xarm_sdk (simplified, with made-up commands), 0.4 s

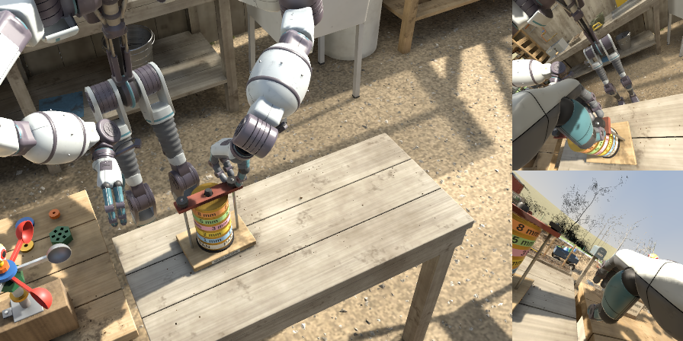R 501 -270 932, 56 -23 -80, 74 -30 61, 50, tips 21 23 153, 33 93 155, 9 93 154. L 634 25 1018, 2 -1 -100, 96 27 2, 21, tips 22 -37 152, 34 -77 153, 8 -79 153. Base. Camera 1568 -449 2088, -61 36 -71, 55 83 -5
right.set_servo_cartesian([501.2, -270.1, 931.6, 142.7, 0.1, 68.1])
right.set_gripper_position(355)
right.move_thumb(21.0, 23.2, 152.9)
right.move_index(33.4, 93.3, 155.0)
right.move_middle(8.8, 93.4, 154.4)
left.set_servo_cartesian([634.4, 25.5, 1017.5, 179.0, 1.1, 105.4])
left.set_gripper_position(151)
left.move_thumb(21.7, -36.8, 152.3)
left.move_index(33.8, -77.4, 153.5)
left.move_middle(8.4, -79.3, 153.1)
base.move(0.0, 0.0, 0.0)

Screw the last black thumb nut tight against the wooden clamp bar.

right.set_servo_cartesian([500.5, -270.3, 931.6, 142.7, 0.0, 68.2])
right.set_gripper_position(357)
right.move_thumb(21.1, 22.8, 153.7)
right.move_middle(8.8, 93.8, 154.6)
left.set_servo_cartesian([631.8, 23.8, 1016.3, 179.4, 0.0, 67.5])
left.set_gripper_position(94)
left.move_thumb(21.1, -36.5, 152.4)
left.move_index(33.9, -78.4, 153.4)
left.move_middle(8.5, -80.0, 153.0)
base.move(-0.2, -0.2, 0.0)
